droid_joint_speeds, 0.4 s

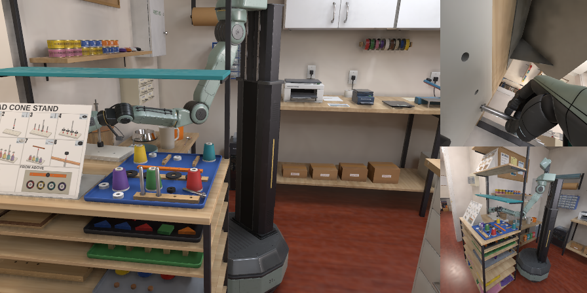R joints 2 23 80 -47 -36 -31, 811 -169 955, 38 -88 -29, 92 39 3, 5, tips 18 43 148, 32 66 151, 8 67 149, -14 51 68. Torso joints 647. Base. Camera 1096 1293 1327, -57 -76 -31, -80 60 0

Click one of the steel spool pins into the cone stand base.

[0.00, 0.00, -0.07, -0.08, 0.05, 0.09, 1.00, 0.001, 0.002, 0.001, 0.000, 0.000, 0.000, -0.001, -0.003, -0.002, 0.000, 0.000, 0.000, 0.000, 0.000, 0.000, 0.000]
